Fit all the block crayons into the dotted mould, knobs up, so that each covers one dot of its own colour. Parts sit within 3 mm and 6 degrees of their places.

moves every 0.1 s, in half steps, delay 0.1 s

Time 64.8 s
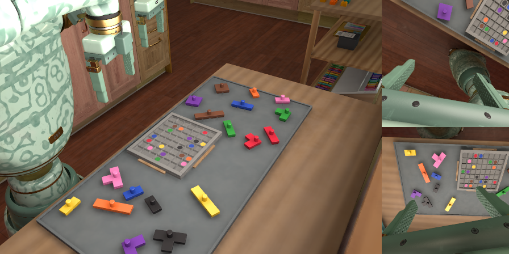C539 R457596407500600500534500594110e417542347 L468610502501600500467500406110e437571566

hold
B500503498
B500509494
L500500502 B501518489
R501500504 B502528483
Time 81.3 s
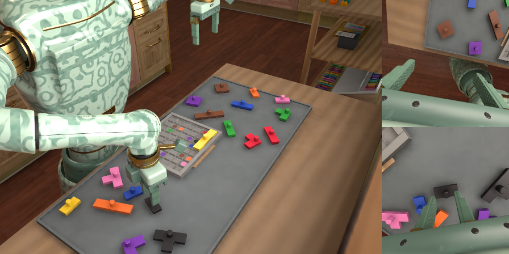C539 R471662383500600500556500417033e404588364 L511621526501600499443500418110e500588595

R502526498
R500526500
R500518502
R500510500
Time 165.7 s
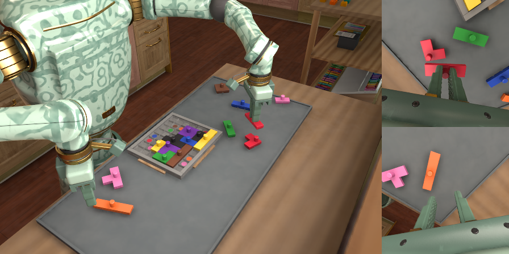C539 R439647372500600500528500404034e368583361 L542654451501600500479500598013e524593520

L385498519500454502500
L385500519500454502500
L388506520502454502500
L397512517502458502500
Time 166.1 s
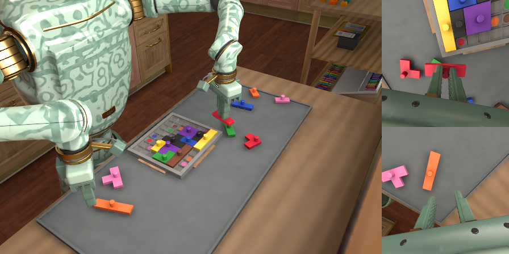C539 R439647372500600500528500404034e368583361 L519654455501600499448501586013e525588526

L413516513502464502500
L441516510500476502500
L467512506500488502500
L484508504
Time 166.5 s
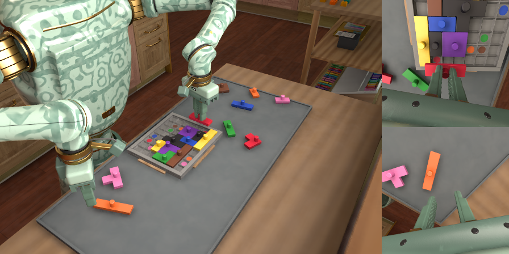C539 R439647372500600500528500404034e368583361 L503657457501600500431501572013e525586524

hold
L500500500
hold
L500500500
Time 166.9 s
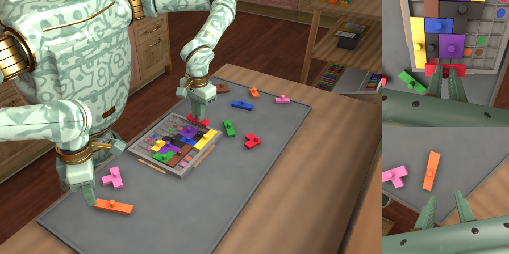C539 R439647372500600500528500404034e368583361 L502658457500600500430500572013e525586524

L500508502
L500518502500498500500
L500522502
L498522500
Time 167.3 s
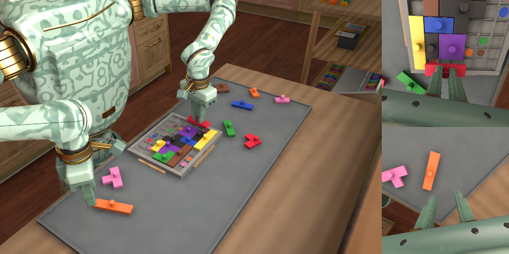C539 R439647372500600500528500404034e368583361 L503660457500600500430500571013e525587524

L498518500
L498512500
L500508498
L499508496
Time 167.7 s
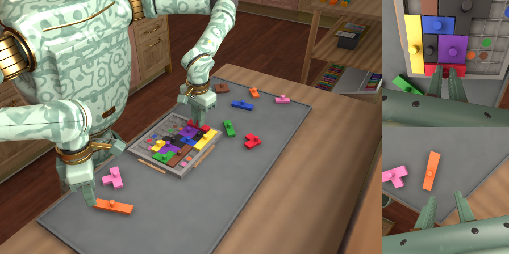C539 R439647372500600500528500404034e368583361 L502664457500600500430500571013e525590523

L500508498
L500508502
L500506502
hold
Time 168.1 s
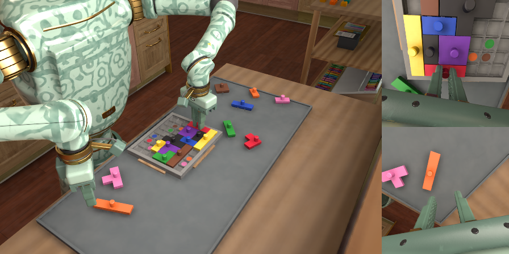C539 R439647372500600500528500404034e368583361 L503666457500600500430500571013e525591523

hold
L500502502500500500506
hold
hold
hold
